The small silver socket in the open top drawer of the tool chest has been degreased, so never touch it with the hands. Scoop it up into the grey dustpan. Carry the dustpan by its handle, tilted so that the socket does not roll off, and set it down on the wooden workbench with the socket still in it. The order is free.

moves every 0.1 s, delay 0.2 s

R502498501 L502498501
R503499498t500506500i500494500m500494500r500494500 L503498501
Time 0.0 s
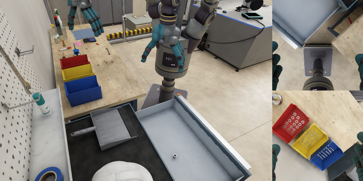C542 R410603532500600500594500465202t500381732i537616735m500616735r463616735e487491609 L542626456500600500406500535202t500620732i537383734m500383734r463383734e617493525

R503500494499501501500t500511500i500489500m500489500r500489500 L505498501
R505502487498502502500t500511500i500489500m500489500r500489500 L510498500500499500500
R507504481497503502500t500509499i500489499m500489499r500489499 L516497501500498500500
R509507473496503502500t500507499i500489499m500489499r500489499 L521497501500498500500
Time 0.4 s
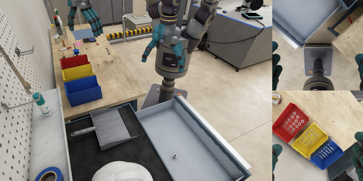C542 R410604529499600499593500463187t500391732i537606735m500606735r463606735e487491608 L543626456501600500406500534202t500620732i537383734m500383734r463383734e618492525

R511509466495504503500t500506500i500489500m500489500r500489500 L525496501500498500500
R512510461494505504500t500507500i500488500m500488500r500488500 L527496501500497500500
R512511459494505504500t500508500i500487500m500487500r500487500 L529496502500497500500
R512512459493505504500t500508500i500488500m500488500r500488500 L529496502501497500500
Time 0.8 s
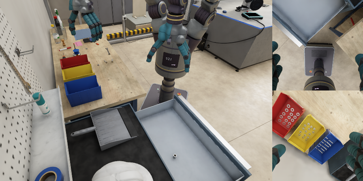C542 R414609514495600493590501457166t500398732i537593735m500593735r463593735e486492604 L553625456500600500405500531202t500620732i537383734m500383734r463383734e625490528

R511512460493505504500t500509500i500488500m500488500r500488500 L529496502501497500500
R512511460493505504500t500509499i500488500m500488500r500488500 L528496501500497499500
R511511459493505505500t500510499i500488500m500488500r500488500 L529496502500497499500
R512511459492505505500t500510500i500488500m500488500r500488500 L529495502501496499500
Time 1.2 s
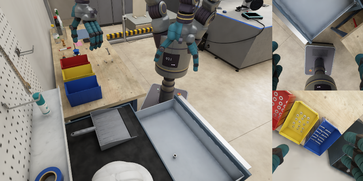C542 R418615496489598486586502449141t500408732i537577734m500577734r463577734e486494597 L565624456499600500404500527202t500620732i537383734m500383734r463383734e633487531

R512512459492505504500t500511500i500488500m500488500r500488500 L530496501501496499500
R512511459493505504500t500511500i500488500m500488500r500488500 L529496501500497499500
R512511459493504504500t500512500i500488500m500488500r500488500 L528496502500497499500
R512511459493504504500t500512500i500488500m500488500r500488500 L528496501500497499500
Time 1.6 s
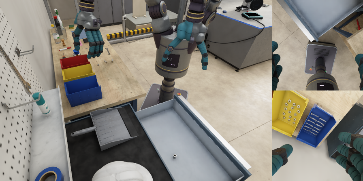C542 R422621477482596479581502441115t500420732i537563734m500563734r463563734e486496588 L577623457500600500402500521202t500620732i537383734m500383734r463383734e641485535

R511512460492505505500t500511500i500488500m500488500r500488500 L529496502501497499500
R511512459492505505500t500512500i500488500m500488500r500488500 L529496501501497500500
R513511459493505504500t500512500i500488500m500488500r500488500 L529496501500497500500
R512511459493505505500t500512500i500488500m500488500r500488500 L529496502500497499500
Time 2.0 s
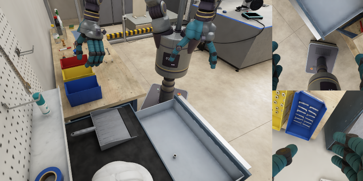C542 R426627459475593472576501435088t500433732i537549735m500549735r463549735e488499576 L589622457499600500401499517202t500620732i537383734m500383734r463383734e648484539

R511512459493505505500t500512500i500495500m500495500r500495500 L529496502501497499500
R511512459493505505500t500512500i500495500m500495500r500495500 L529496502501497499500
R511511459493505505500t500512500i500497500m500497500r500497500 L528496502500497499500
R511511459493505505500t500512500 L528496501500497499500
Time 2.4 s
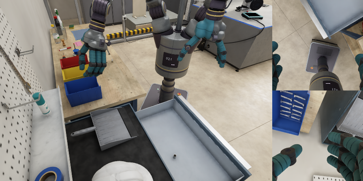C542 R430633440467588467570499429065t500446732i537539734m500539734r463539734e493504562 L601621457499600500401499512202t500620732i537383734m500383734r463383734e655483543

R511511459493505505500t500507500i500500501m500500501r500500501 L528496502500497499500
R511512459493505505500t500507498i500496499m500496499r500496499 L524497502501497499500
R511512459493505505500t500502500i500499500m500499500r500499500 L519497502501498499500
R510512459492505505500t500502499i500498499m500498499r500498499 L514497501
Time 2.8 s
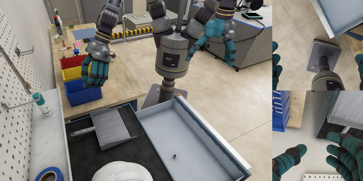C542 R434639422460584463564497423052t500457732i537537735m500537735r463537735e502511546 L613620458499600500400499508202t500620732i537383734m500383734r463383734e661482547

R510512459492505505500t500509498i500496499m500496499r500496499 L509497501500499499500
R510511459493505505500t500501500i500501500m500501500r500501500 L504498501
R510511459493505505500t500502500i500499500m500499500r500499500
R509513460493504505500t500499502i500503501m500503501r500503501
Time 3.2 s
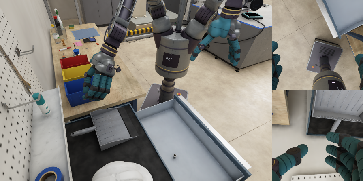C542 R438645403452578459557493418043t500462730i537533734m500533734r463533734e514522530 L617619458500600500400500506202t500620732i537383734m500383734r463383734e663482548

R506514464494504505500 L500498502
R501515469495503504500t500500501 L500498502
R497516474495502503500
R491518481
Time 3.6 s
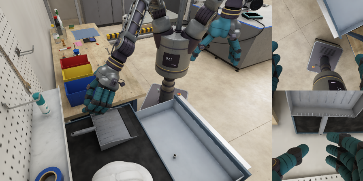C542 R441652386446573458552490415047t500461732i537536735m500536735r463536735e522538517 L618619458500600500400500506202t500620732i537383734m500383734r463383734e663482548

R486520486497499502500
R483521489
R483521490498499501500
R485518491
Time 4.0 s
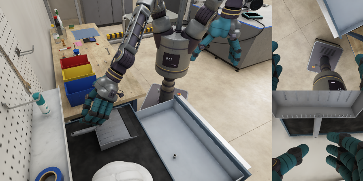C542 R436661378444571457551489415047t500461732i537536735m500536735r463536735e520552511 L618619458500600500400500506202t500620732i537383734m500383734r463383734e663482548

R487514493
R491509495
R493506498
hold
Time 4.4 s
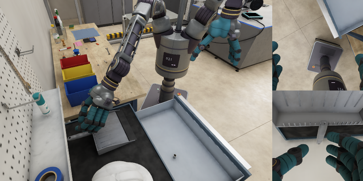C542 R431669374444571457551489415047t500461732i537536735m500536735r463536735e516562509 L617619458500600500400500506202t500620732i537383734m500383734r463383734e663482548

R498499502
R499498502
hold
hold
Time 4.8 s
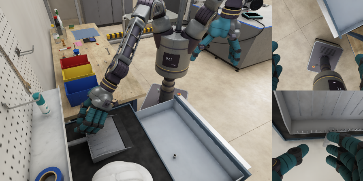C542 R430669374444570456552488415047t500461732i537536735m500536735r463536735e516563508 L618619458500600500400500506202t500620732i537383734m500383734r463383734e663482548

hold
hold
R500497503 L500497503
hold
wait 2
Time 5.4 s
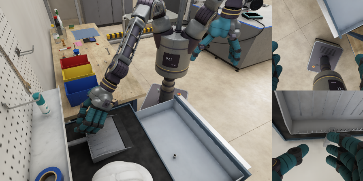C542 R430669374444570456552488415047t500461732i537536735m500536735r463536735e516563508 L618619458500600500400500506202t500620732i537383734m500383734r463383734e663482548

hold
R500496505501500498500t500501500i500499500m500499500r500499500
R501494510502501495500t500505498i500497499m500497499r500497499
R502490516503501490500t500502500i500499500m500499500r500499500
R503489521503500485500t500506498i500497499m500497499r500497499
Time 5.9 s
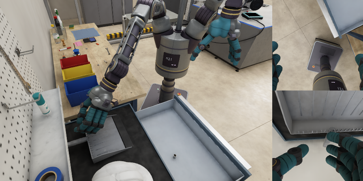C542 R430669375445571457551488415046t500461732i537536735m500536735r463536735e514561510 L618619458500600500400500506202t500620732i537383734m500383734r463383734e663482548

R504490524504500483500t500509498i500495499m500495499r500495499 L499497502
R504493525505500482500t500501500i500499500m500499500r500499500
R504500524505500481500t500497502i500501501m500501501r500501501
R503506523505500481500t500495502 L500499501
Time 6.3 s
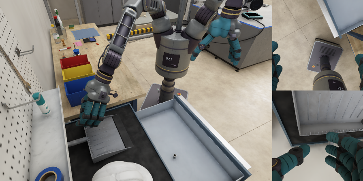C542 R433666384460583461548483414036t500468730i537532734m500532734r463532734e500553518 L617619458500600500400500506202t500620732i537383734m500383734r463383734e663482548

R504511522505500482500
R504512520504500484500
R503509516503500488500
R502504511502500492500
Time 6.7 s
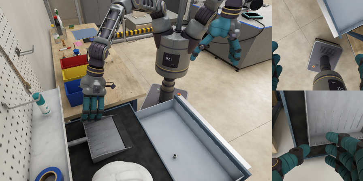C542 R436670393482593467542477412041t500464732i537533735m500533735r463533735e487558523 L617619458500600500400500506202t500620732i537383734m500383734r463383734e663482548

R502500506
hold
hold
hold
